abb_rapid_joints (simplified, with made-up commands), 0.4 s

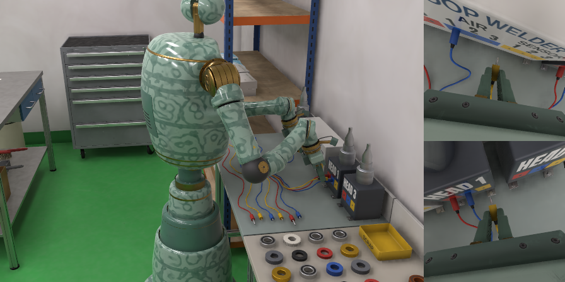R joints 11 31 -20 114 54 -113 81, 434 -295 92, 34 -12 -93, -29 -96 2, 12. L joints 36 -2 -50 83 45 -103 77, 486 -38 93, 35 -15 -93, -13 -99 11, 12. Torso joints 393. Base. Camera -472 -1634 908, 30 87 -39, 94 -33 0
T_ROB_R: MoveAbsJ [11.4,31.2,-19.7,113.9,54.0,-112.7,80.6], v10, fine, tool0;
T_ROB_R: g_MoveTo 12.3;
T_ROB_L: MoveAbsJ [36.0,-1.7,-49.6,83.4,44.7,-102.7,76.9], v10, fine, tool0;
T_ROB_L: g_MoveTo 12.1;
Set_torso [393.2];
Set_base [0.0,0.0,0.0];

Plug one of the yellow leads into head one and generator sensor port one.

T_ROB_R: MoveAbsJ [13.1,32.2,-21.4,111.5,54.4,-107.9,73.3], v40, fine, tool0;
T_ROB_R: g_MoveTo 0.2;
T_ROB_L: MoveAbsJ [38.1,-3.7,-51.3,78.5,44.9,-97.4,71.3], v80, fine, tool0;
T_ROB_L: g_MoveTo 0.0;
